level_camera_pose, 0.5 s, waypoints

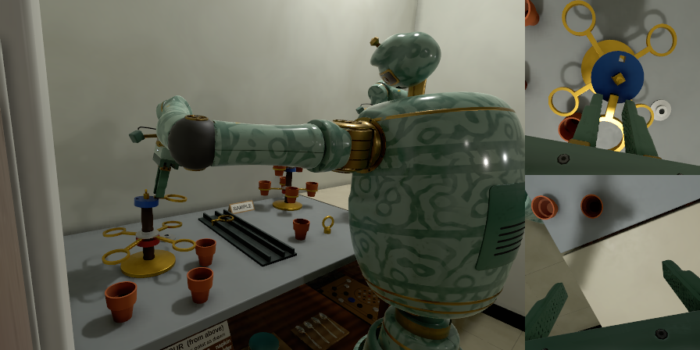R 466 91 1202, 0 100 1, -50 -1 87, 110. L -266 204 743, -19 98 -9, -47 -1 88, 24. Base. Camera 408, 1 20 98, 100 -4 0
R617523550500600501450499587110 L434551436481598491453499588024 B500500500

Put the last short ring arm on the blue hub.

L441546453484599493450498587030
